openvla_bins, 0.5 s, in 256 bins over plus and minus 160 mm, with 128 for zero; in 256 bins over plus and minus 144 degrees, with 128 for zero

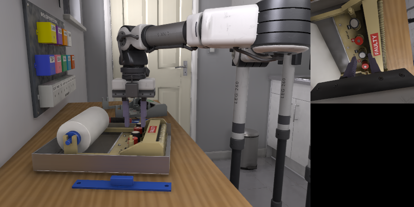R -55 52 706, 1 98 20, 100 0 -7, 33. Base. Camera 278, -1 -98 -19

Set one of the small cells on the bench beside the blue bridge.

129 149 132 128 128 128 78 128 128 128
